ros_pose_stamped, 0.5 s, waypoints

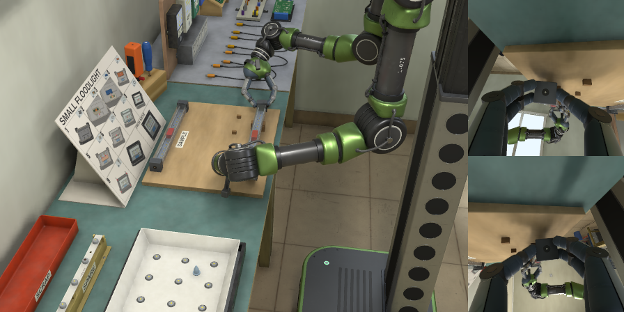R 421 -185 55, -23 70 -68, -96 -26 6, 25, tips 0 -21 144, 12 19 145, -12 22 146. L 421 177 57, -21 -70 -69, 97 -24 -6, 27, tips 0 22 144, 12 -22 146, -12 -22 146. Base. Camera 226 1437 1062, 14 -79 -60, -99 -17 0
right_pose: {position: {x: 0.4214, y: -0.1851, z: 0.0555}, orientation: {x: -0.720, y: 0.567, z: 0.335, w: 0.220}}
right_gripper: {position: 0.0249}
right_thumb: {thumb_x: 0.0000, thumb_y: -0.0213, thumb_z: 0.1435}
right_index: {index_x: 0.0115, index_y: 0.0190, index_z: 0.1452}
right_middle: {middle_x: -0.0115, middle_y: 0.0223, middle_z: 0.1463}
left_pose: {position: {x: 0.4210, y: 0.1770, z: 0.0566}, orientation: {x: 0.716, y: 0.575, z: -0.328, w: 0.223}}
left_gripper: {position: 0.0268}
left_thumb: {thumb_x: 0.0000, thumb_y: 0.0216, thumb_z: 0.1441}
left_index: {index_x: 0.0115, index_y: -0.0223, index_z: 0.1461}
left_middle: {middle_x: -0.0115, middle_y: -0.0223, middle_z: 0.1461}
base: {forward: 0.0000, left: 0.0000, turn_left: 0.000}

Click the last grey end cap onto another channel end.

right_pose: {position: {x: 0.4179, y: -0.1821, z: 0.0520}, orientation: {x: -0.649, y: 0.594, z: 0.363, w: 0.306}}
right_gripper: {position: 0.0099}
right_thumb: {thumb_x: 0.0000, thumb_y: 0.0054, thumb_z: 0.1318}
right_index: {index_x: 0.0115, index_y: -0.0020, index_z: 0.1362}
right_middle: {middle_x: -0.0115, middle_y: -0.0047, middle_z: 0.1343}
left_pose: {position: {x: 0.4162, y: 0.1734, z: 0.0529}, orientation: {x: 0.646, y: 0.604, z: -0.352, w: 0.306}}
left_gripper: {position: 0.0119}
left_thumb: {thumb_x: 0.0000, thumb_y: -0.0066, thumb_z: 0.1311}
left_index: {index_x: 0.0115, index_y: 0.0034, index_z: 0.1352}
left_middle: {middle_x: -0.0115, middle_y: 0.0034, middle_z: 0.1354}
base: {forward: -0.0001, left: 0.0000, turn_left: 0.000}
